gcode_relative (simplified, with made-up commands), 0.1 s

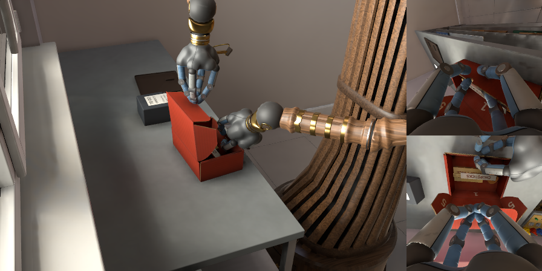R 647 5 1022, 10 6 -99, 57 82 11, 0, tips 0 -10 179, 10 -2 181, 2 9 178, -8 0 179. L 531 18 853, 14 -72 -68, -64 46 -61, 25, tips 0 23 179, 23 0 179, 1 -21 178, -23 1 179. Base. Camera 1021 1135 1675, -28 -78 -56, -94 33 0

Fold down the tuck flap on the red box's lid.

T1 G91 G1 X2.8 Y0.2 Z-8.4 A0.6 B-6.1 C0.2 S0.0
T1 M100 (ring) -0.8 0.4 1.0
T2 G91 G1 X0.0 Y0.0 Z0.0 A0.0 B0.0 C0.0 S19.9
